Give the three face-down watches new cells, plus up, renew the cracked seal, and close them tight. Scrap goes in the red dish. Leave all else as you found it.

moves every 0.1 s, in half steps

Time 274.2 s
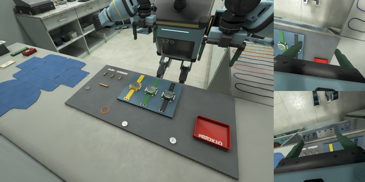C546 R508582431500600499590499455110e444563455 L578580365499600499589500455110e648559370

hold
B504498500
B513492500
B524484501
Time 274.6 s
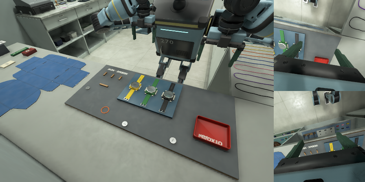C546 R505581430500600499590500455110e442563454 L575579363499600499589501455110e645559368

B535476501
B542471501
B545470501
B544471502
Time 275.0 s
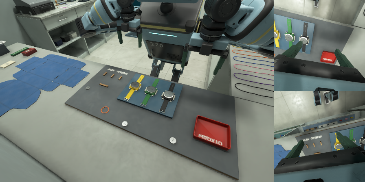C546 R485582418500600499590499456110e423563443 L555580352499600499589500455110e627559358

B540473502
B532478501
B522486500
B510494500
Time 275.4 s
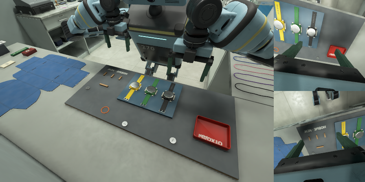C546 R471582410501600500590499456110e408563434 L541580344500600500590500455110e612559349

hold
hold
hold
hold
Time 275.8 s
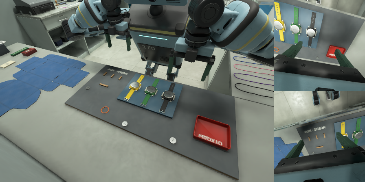C546 R473581410500600499590499456110e408563434 L543579345499600499590500456110e612559349

hold
hold
hold
L489502509500514500500e494488501
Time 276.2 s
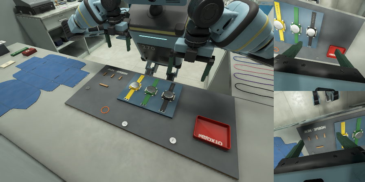C546 R472582410500600499590499456110e408563434 L542580345499600499589500454110e612559349

L477508517500530500500e489482500
L469528524500536500500e492482501
L466554528500536500460e496492500
L472576521501534502460e503498501
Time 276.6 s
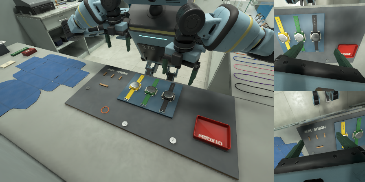C546 R472582410500600499590499456110e408563434 L535588350499600499573500432097e610556349

L480588515501534502460e504512498
L487588510500534500465
L491580508500534500500
L492560508501534502500
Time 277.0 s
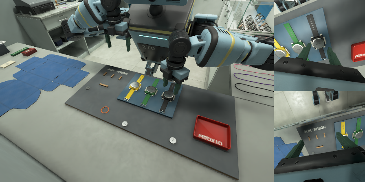C546 R472582410500600500590499456110e408563434 L533607352499600500553500415055e610562348

L493538505501532502500
L496518502498520501500
hold
hold
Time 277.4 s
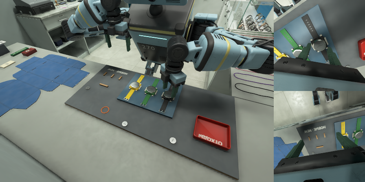C546 R472582410500600499590499456110e408563434 L532610353499600499542500409055e610565348

L502510499
L503520501
L501520502
L500516500
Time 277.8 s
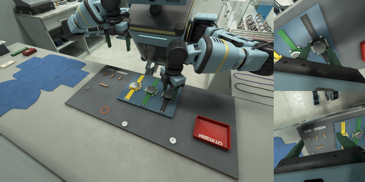C546 R472582410500600499590499456110e408563434 L532614353499600499542500409055e610566348

L500510500
L500508500
hold
hold
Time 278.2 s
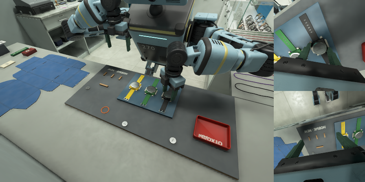C546 R472582410500600499590499456110e408563434 L532615353499600499542500409055e610567348

L500500500500500500460
L500500500500500500460
L500500500500500500460
L500500500500500500490
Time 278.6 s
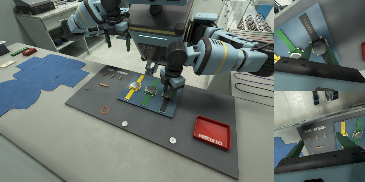C546 R472582410500600499590499456110e408563434 L532615353499600499542500409046e610567348

L500500500502494499490
L500500500502454499490e500494500
L500500500500412500500
L500500500500394500500e503492501
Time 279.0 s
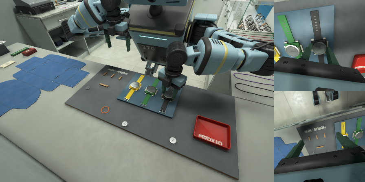C546 R472582410500600500590499456110e408563434 L532615353499600500577501436046e610567348

L500500500500390500500
L500500500500390500500e500490500
L500500500500392500500
L500500500500392500500
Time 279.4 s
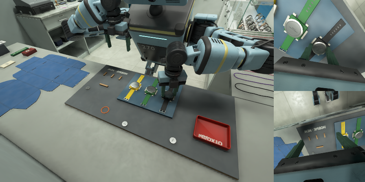C546 R472582410500600499590499456110e408563434 L532615353499600500599501515046e610565348

L500500500500390500500e501492502
L500500500501390502500
L500500500501392502500
L500500500500392500500e501488502
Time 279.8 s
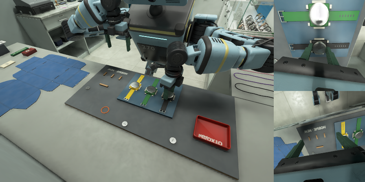C546 R472582410500600500590499456110e408563434 L532615353499600500555501583046e611564348

L500500500502390499500
L500500500500390500500
L500500500500392500500e501490502
L500500500502392499500
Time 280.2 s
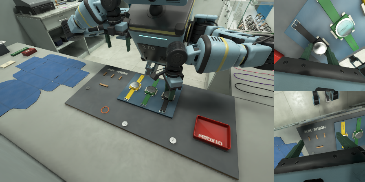C546 R472582410500600500590499456110e408563434 L532615353499600500475500597046e610561348

L500500500500390500500
L500500500500392500500
L500500500500392500500e501490502
L500500500500390500500
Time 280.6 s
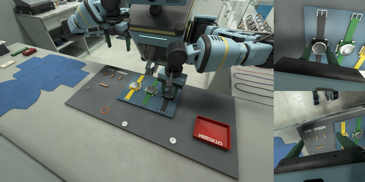C546 R472582410500600500590499456110e408563434 L532615353499600500412499547046e611560349

L500500500500390500500e499486503
L500500500500392500500
L500500500500392500500
L500500500501392502500e499492503
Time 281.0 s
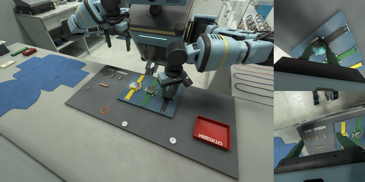C546 R472582410500600499590499456110e408563434 L532615353499600500406499466046e610558349

L500500500501390502500
L500500500500390500500
L500500500502398499500e494488502
L498500501500438500500
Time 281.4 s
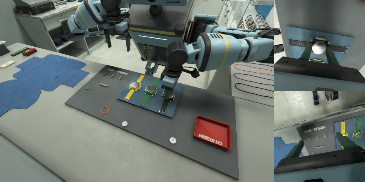C546 R472582410500600500590499456110e408563434 L532615353499600500456500410046e610556350

L500500500500480500514
L500500500500498500509
hold
hold
